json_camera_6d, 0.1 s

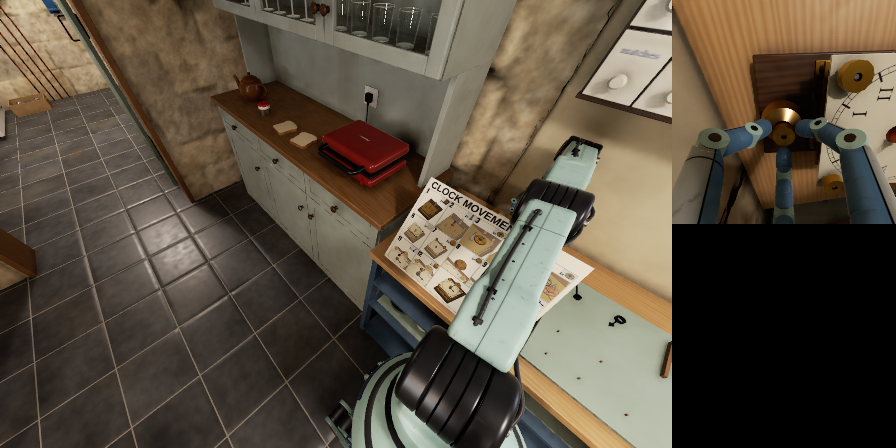R 637 -21 860, -3 67 74, -100 -1 -3, 31, tips 0 -24 147, 20 11 146, -21 12 147. Base. Camera 1529, 0 -66 -75
{"arm": {"position": [0.637, -0.021, 0.860], "rotation": [0.007, 0.742, -0.670, -1.000, -0.014, -0.027], "gripper": 0.031, "thumb": [0.000, -0.024, 0.147], "index": [0.020, 0.011, 0.146], "middle": [-0.021, 0.012, 0.147]}, "base": [0.000, 0.000, 0.000]}

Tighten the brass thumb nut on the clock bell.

{"arm": {"position": [0.637, -0.018, 0.863], "rotation": [0.442, 0.675, -0.591, -0.896, 0.308, -0.318], "gripper": 0.031, "thumb": [0.000, -0.024, 0.147], "index": [0.020, 0.011, 0.146], "middle": [-0.021, 0.011, 0.147]}, "base": [0.000, 0.000, 0.000]}
